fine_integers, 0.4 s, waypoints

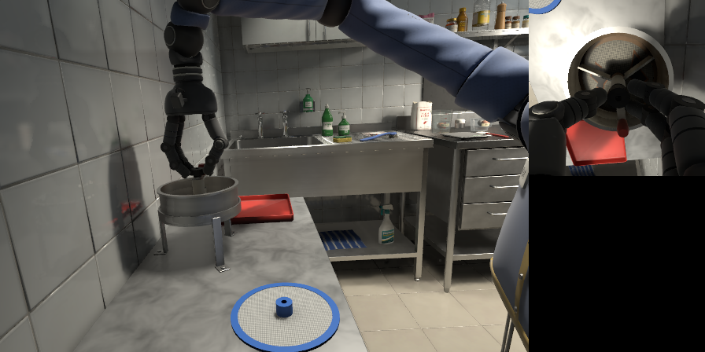R 755 5 1020, 0 0 -100, 98 21 0, 25, tips 0 -24 177, 15 23 179, -15 24 178. Camera 345 583 1147, 39 -89 -22, -92 -39 -5
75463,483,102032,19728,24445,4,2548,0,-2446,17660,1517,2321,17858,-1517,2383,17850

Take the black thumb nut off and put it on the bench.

75462,351,101953,17152,26326,8,344,0,-707,17034,1517,882,17417,-1517,916,17431
